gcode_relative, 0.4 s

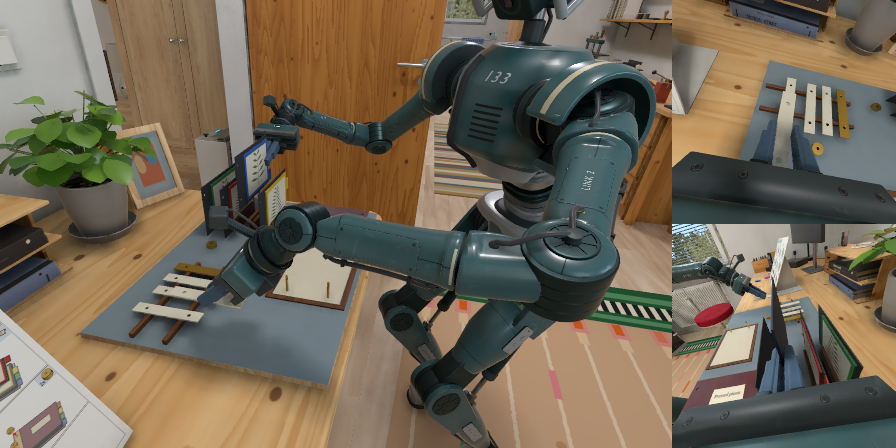R 535 -209 929, 39 85 -35, 91 -41 1, 4. L 641 211 863, 67 -30 -68, -42 -91 0, 21. Base. Camera 559 716 1255, -19 -85 -48, -98 21 3

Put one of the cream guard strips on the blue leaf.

T1 G91 G1 X0.0 Y0.0 Z50.8 A0.3 B-0.1 C0.0 S0.0
T2 G91 G1 X-90.0 Y8.5 Z-3.4 A0.0 B0.0 C0.0 S0.0
